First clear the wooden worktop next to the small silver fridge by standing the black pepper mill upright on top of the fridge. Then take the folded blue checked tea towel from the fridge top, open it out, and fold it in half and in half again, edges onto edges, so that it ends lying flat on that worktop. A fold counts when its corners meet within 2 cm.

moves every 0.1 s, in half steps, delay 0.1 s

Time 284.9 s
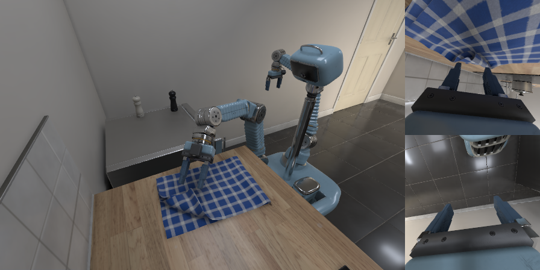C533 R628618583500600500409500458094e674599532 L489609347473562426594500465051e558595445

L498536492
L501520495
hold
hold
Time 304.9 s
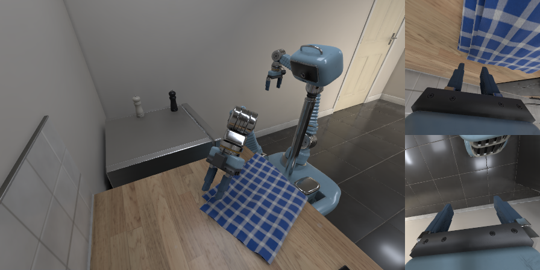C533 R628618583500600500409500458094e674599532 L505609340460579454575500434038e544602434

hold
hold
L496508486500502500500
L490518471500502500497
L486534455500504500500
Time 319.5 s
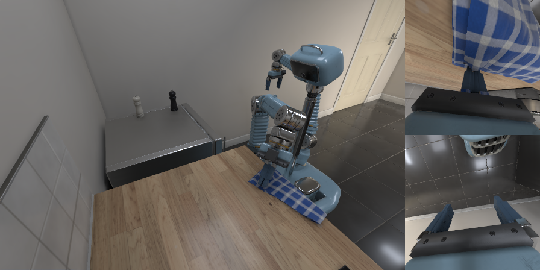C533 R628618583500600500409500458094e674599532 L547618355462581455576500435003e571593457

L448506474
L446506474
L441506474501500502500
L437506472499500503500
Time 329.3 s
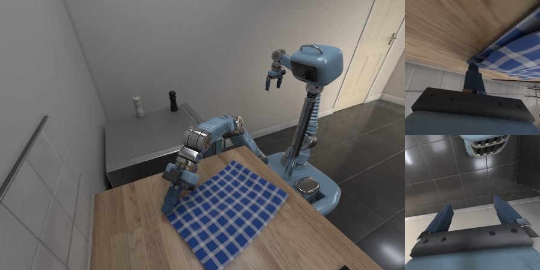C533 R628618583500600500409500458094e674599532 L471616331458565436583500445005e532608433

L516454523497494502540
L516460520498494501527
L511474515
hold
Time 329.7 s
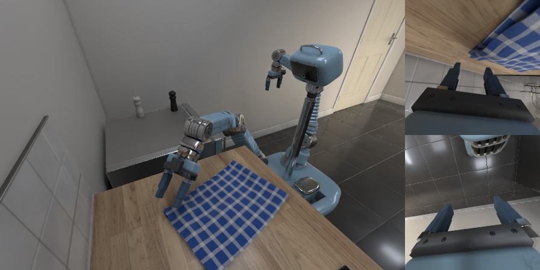C533 R628618583500600500409500458094e674599532 L473609335460564434585500448061e535605435

L503494501
hold
hold
L520492495498500501500
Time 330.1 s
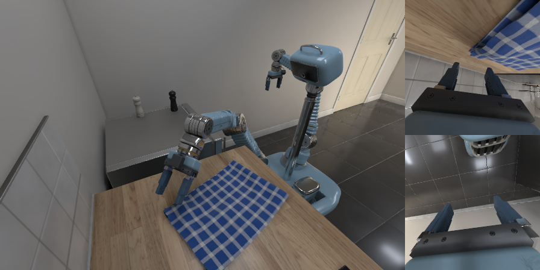C533 R628618583500600500409500458094e674599532 L474608336460564434586500448060e535605435

L542486489497498502504
L573476483497496502500
L595470477497494502507
L611468473496496500500
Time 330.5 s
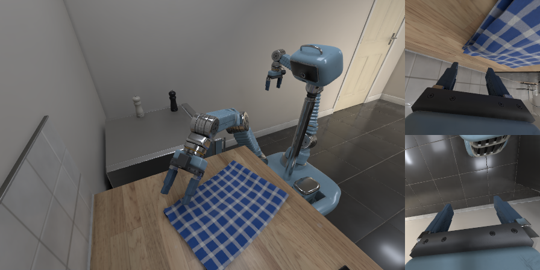C533 R628618583500600500409500458094e674599532 L482605334461562432586500449067e542601437

L617468471493498500500
L618472469490500494500
L619476466485502490500
L612484465481508483500e528490509
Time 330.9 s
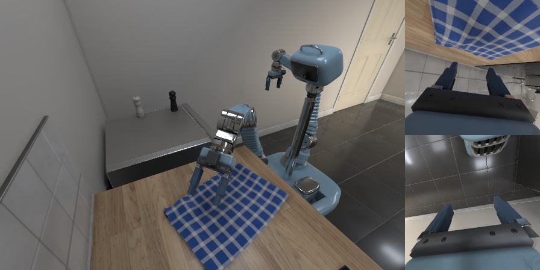C533 R628618583500600500409500458094e674599532 L502600329462559429587497451067e549598438

L608488463475512477503
L597494464475514473500
L587496466475516473500
L579500468475518473500
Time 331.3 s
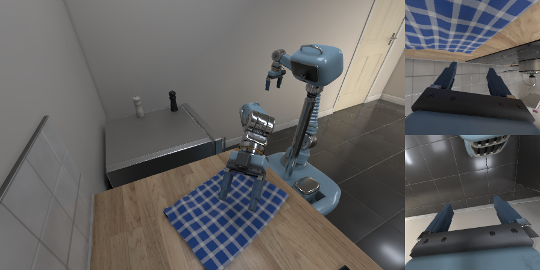C533 R628618583500600500409500458094e674599532 L522598322464554423582478446070e555597440

L577500469472518472500
L575500470472518472500
L575500470473518474500
L574502469475518473500
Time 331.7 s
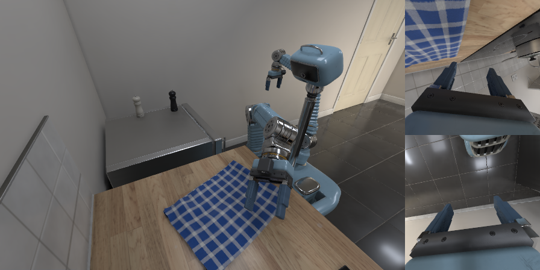C533 R628618583500600500409500458094e674599532 L537599316464546419569454443070e563595440

L574502469475516473500
L571502471475516473500
L566500474477516476500e568508486
L553500481482512481500
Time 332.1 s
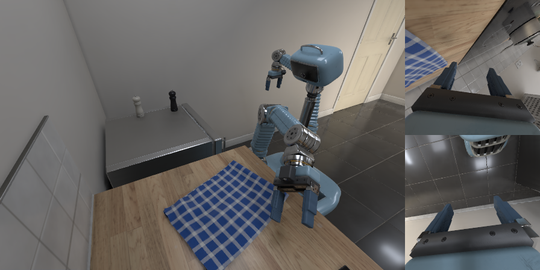C533 R628618583500600500409500458094e674599532 L551599310462539416552434446070e577595437

L538498485488508486500
L519498493493504492500
hold
L500498500
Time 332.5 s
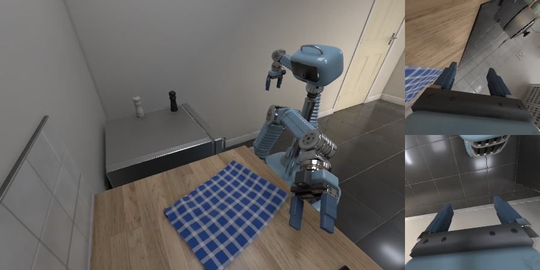C533 R628618583500600500409500458094e674599532 L559600307460535415541424449070e586597435

hold
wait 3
L498500501
hold
hold
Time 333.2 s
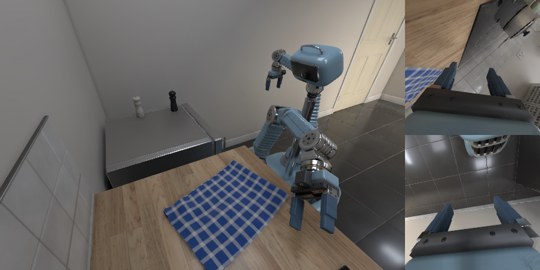C533 R628618583500600500409500458094e674599532 L559600307460535415541424449070e586597435

hold
L487494494496504500493
L470490485491510501479
L447486476484518500500
L431484468477522500485
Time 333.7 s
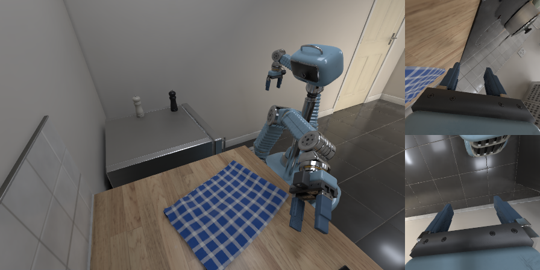C533 R628618583500600500409500458094e674599532 L556599306458533416540423450050e587597433

L419482464473526502500
L415480461472528500484
L414480460472530500500
L412480461472530500487
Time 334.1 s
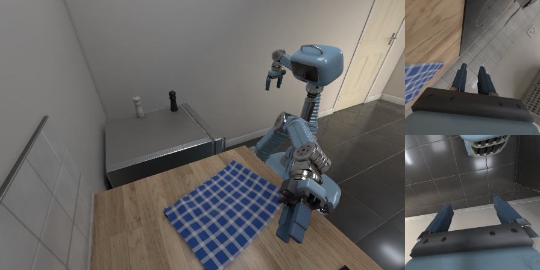C533 R628618583500600500409500458094e674599532 L542596300444520420532416457021e593603422

L416480463473528502500
L424482468475524501494
L442486476480520502500
L460490484485514502500
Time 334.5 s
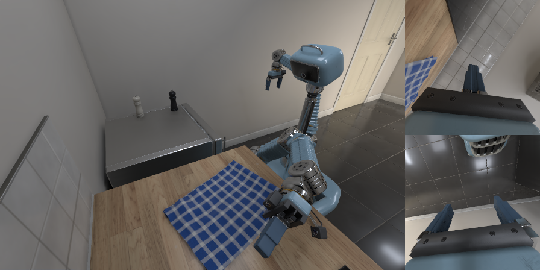C533 R628618583500600500409500458094e674599532 L525593293430507429524409467000e593613406

L482492492
L492494498
hold
hold
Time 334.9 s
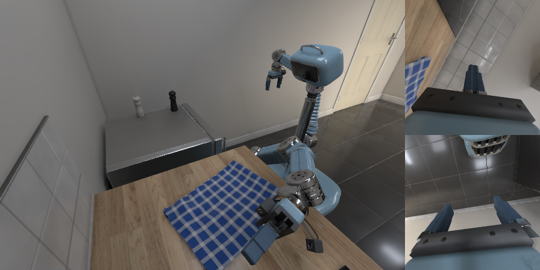C533 R628618583500600500409500458094e674599532 L520592290425502433523407472000e591618399

hold
hold
hold
L503496501
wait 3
L500498507505498501510
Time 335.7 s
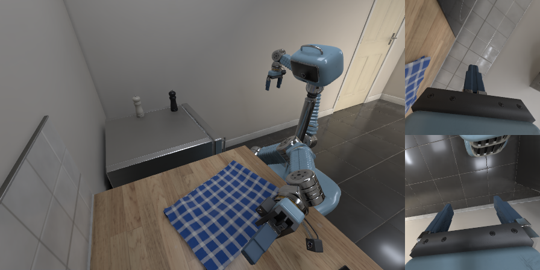C533 R628618583500600500409500458094e674599532 L520592290426502433523407472000e591618400

L499498514514494504517
L498500524524490505500e482456545
L501504530531484505513e471448558
L501506534536482507500e461446564
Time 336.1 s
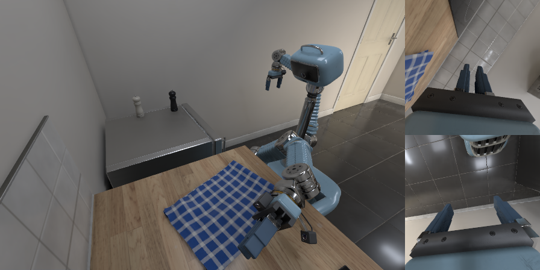C533 R628618583500600500409500458094e674599532 L520592293428507430527411463024e590614404

L500506537537480508512
L499506538537482508500
L499506538539482507513
L499506538539482507500
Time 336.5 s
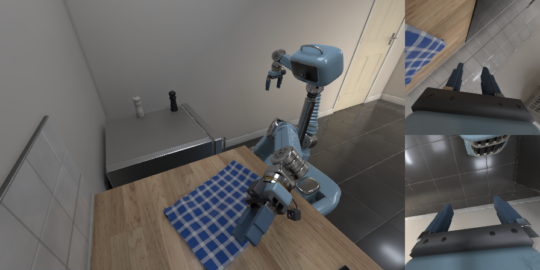C533 R628618583500600500409500458094e674599532 L520594300437521425537424447049e582604416

L499506538539482507512
L500506539539482507500
L500506539539482507511
L500506539539480507500
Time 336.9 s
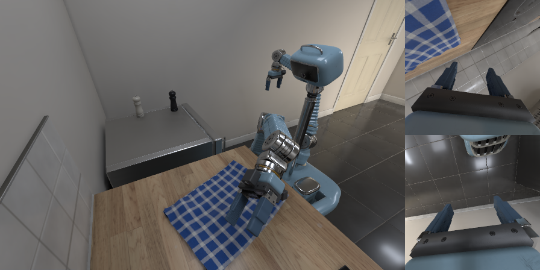C533 R628618583500600500409500458094e674599532 L519596308444538426548442434074e572600424

L498510540536480507507
L499512542536478507500
L497516543536478507504
L496518541535476508500
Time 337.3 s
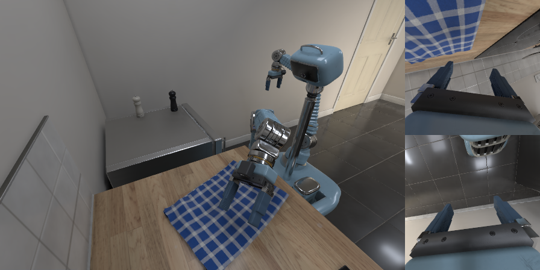C533 R628618583500600500409500458094e674599532 L519598316452553430560461430090e564599428

L495524542535474508500
L495528542532470507500
L495530542531470505500
L495530542531470505500
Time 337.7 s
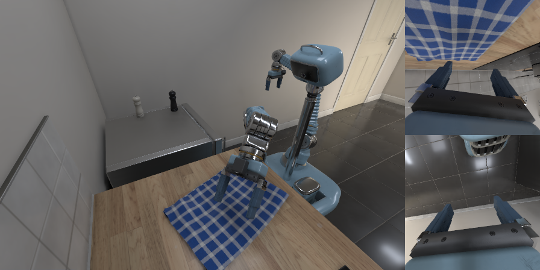C533 R628618583500600500409500458094e674599532 L518603324462566435574480436090e557598431

L496532544531470505500
L496532544529470506500
L494528541528472505500
L496522533523478503500
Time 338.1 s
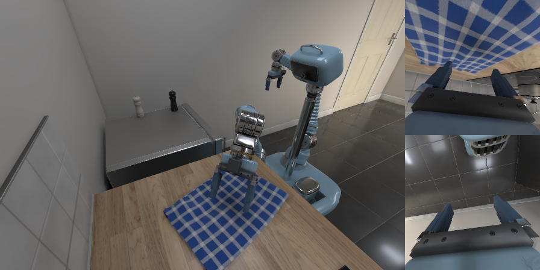C533 R628618583500600500409500458094e674599532 L516609332471576442586494450090e549599436

L499514522515486503500
L500508512508494502500
L500500504503498501500
hold
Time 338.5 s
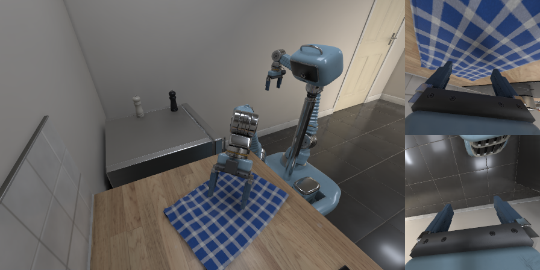C533 R628618583500600500409500458094e674599532 L515612336475581447590500457090e547600436

hold
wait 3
L503498498
hold
hold
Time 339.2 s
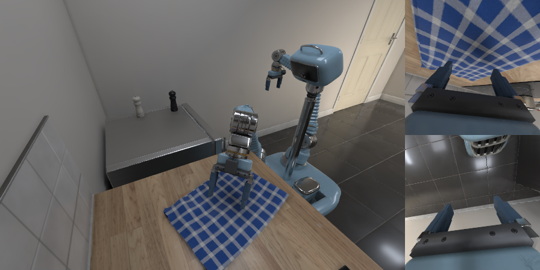C533 R628618583500600500409500458094e674599532 L516612336475581447590500457090e547600437

hold
L502510499502500499500
L500524500503500498500
L500532500506500499500
L501530502
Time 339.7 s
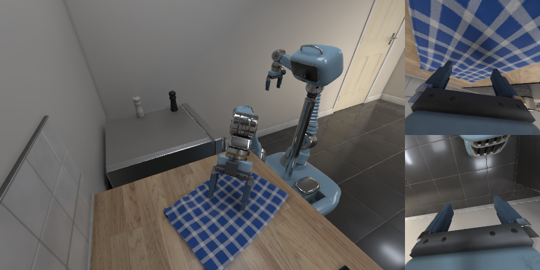C533 R628618583500600500409500458094e674599532 L516615336476582448590500457090e547600437

L503518501503500498500
L504506502
L510504510505506497500
L517504522507512496500
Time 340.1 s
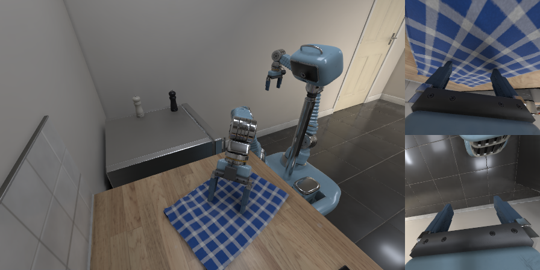C533 R628618583500600500409500458094e674599532 L516618336476583449590500457090e545600438

L530506536512522493500
L536506546514528492500
L541506555515532489500
L542506557515532489500
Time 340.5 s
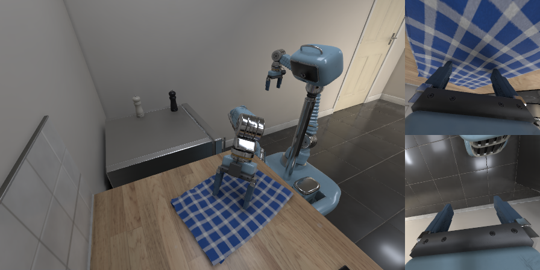C533 R628618583500600500409500458094e674599532 L520618342473586457585500447090e542601439

L543506558515532487500
L545506557515532487500
L542506557515532487500
L543504554514532488500
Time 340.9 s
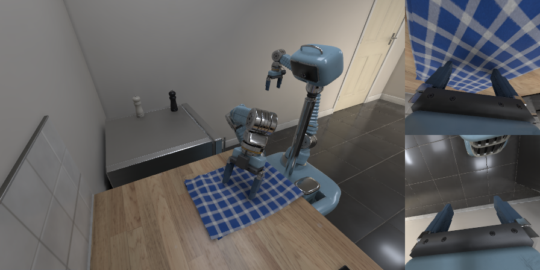C533 R628618583500600500409500458094e674599532 L528619353472591470572500430090e540601441

L535504544512526489500
L526504533508520491500
L515504519
L507500508
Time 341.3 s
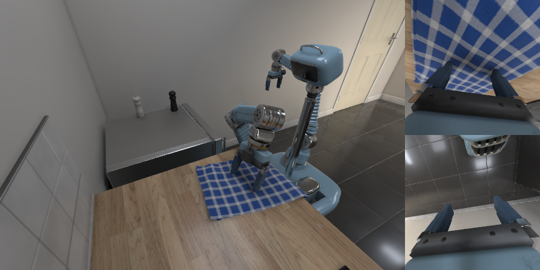C533 R628618583500600500409500458094e674599532 L534619361474595481559500419090e540601442

L503482501498502504500
L497462495493502511490
L478448478489504520500
L455452459486506527489
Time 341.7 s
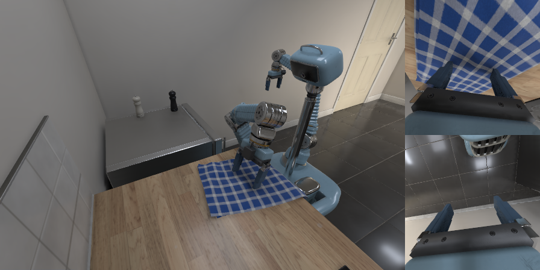C533 R628618583500600500409500458094e674599532 L534616362472594480557500418080e541601441

L435468443484510528500
L426484436484510528488
L421494432486512527500
L423496431485512525489
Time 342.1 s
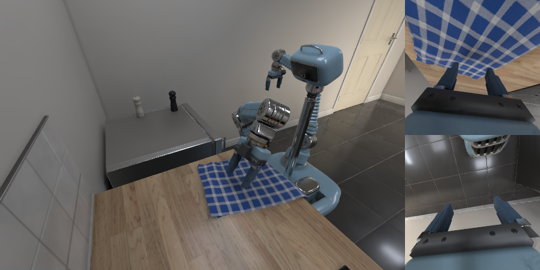C533 R628618583500600500409500458094e674599532 L524610353455586474552501415057e549599437

L420496431485512525500
L422496434485512525494
L436496445489510520500
L453496458491506517500
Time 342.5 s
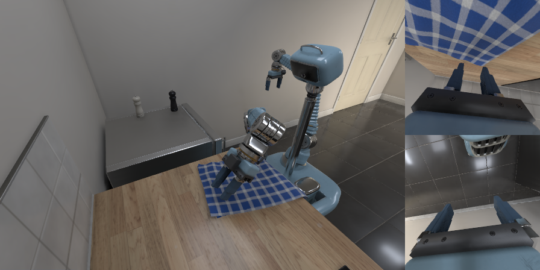C533 R628618583500600500409500458094e674599532 L509610340440575471545501411040e558599428

L474496476494502510500
hold
hold
hold
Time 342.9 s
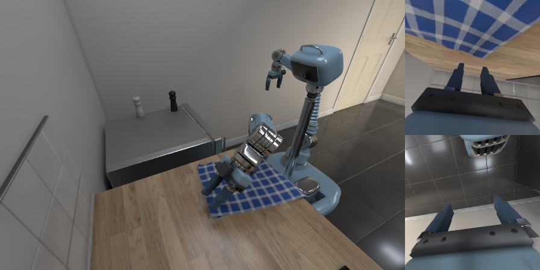C533 R628618583500600500409500458094e674599532 L502609335434569470542501409040e561601423

L505506493502504499497
L508518486505506497494
L511532480509508495500
L510538481508508493500
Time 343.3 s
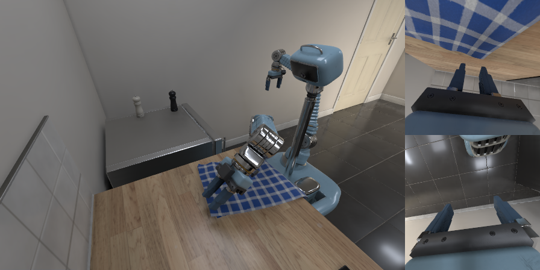C533 R628618583500600500409500458094e674599532 L503612333434570473540502408034e563603418

L506536487
L504526495
L503512501
L503506501500500500492
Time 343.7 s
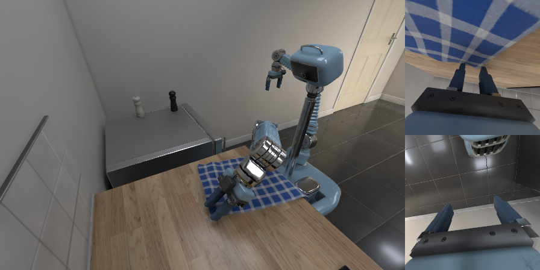C533 R628618583500600500409500458094e674599532 L504618331435572477537504407034e564604416

L499506503
L499506505502500499487
L497506506
L497506506501500497491
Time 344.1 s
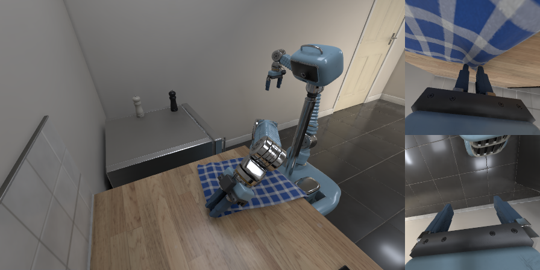C533 R628618583500600500409500458094e674599532 L504618332434572477537504407018e564604417

L496506509
L496506509499500498494
L494506510500500500494
L496506509502500499494
